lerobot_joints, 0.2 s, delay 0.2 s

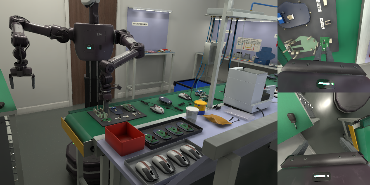R joints -11 104 -4 110 -72 8 112, 374 -456 192, 0 0 -100, 0 100 0, 110. L joints 79 14 -100 71 -75 -8 63, 525 55 76, 3 3 -100, 99 10 3, 13. Torso joints 778. Base. Camera 1830 -71 642, -92 23 -32, 23 97 6
{"right_j1.pos": -10.7, "right_j2.pos": 103.7, "right_j3.pos": -3.7, "right_j4.pos": 110.0, "right_j5.pos": -71.6, "right_j6.pos": 7.7, "right_j7.pos": 112.1, "right_grip.pos": 100, "left_j1.pos": 79.2, "left_j2.pos": 14.0, "left_j3.pos": -100.2, "left_j4.pos": 70.6, "left_j5.pos": -74.6, "left_j6.pos": -8.1, "left_j7.pos": 62.7, "left_grip.pos": 12, "t1.pos": 778.0, "forward.pos": 0.0, "left.pos": 0.0, "turn_left.pos": 0.0}

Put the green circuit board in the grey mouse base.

{"right_j1.pos": -10.7, "right_j2.pos": 103.7, "right_j3.pos": -3.7, "right_j4.pos": 110.0, "right_j5.pos": -71.6, "right_j6.pos": 7.7, "right_j7.pos": 112.1, "right_grip.pos": 100, "left_j1.pos": 75.7, "left_j2.pos": 12.1, "left_j3.pos": -101.9, "left_j4.pos": 65.8, "left_j5.pos": -70.7, "left_j6.pos": -9.6, "left_j7.pos": 60.9, "left_grip.pos": 12, "t1.pos": 778.0, "forward.pos": 0.0, "left.pos": 0.0, "turn_left.pos": 0.0}
